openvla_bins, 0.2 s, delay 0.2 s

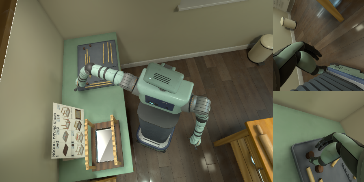R -534 -62 1665, 7 41 91, -62 -70 36, 31, tips 13 17 105, 17 61 105, 4 61 105. L 531 449 1678, -33 30 90, -81 39 -43, 30, tips 13 -18 104, 17 -61 105, 3 -60 105. Base. Camera 2300, -6 -41 -91

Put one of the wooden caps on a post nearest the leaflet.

129 132 137 128 128 128 99 128 128 128 128 128 128 128 128 128 128 128 128 128 128 128 94 128 128 128 128 128 128 128 128 128 128 128 128
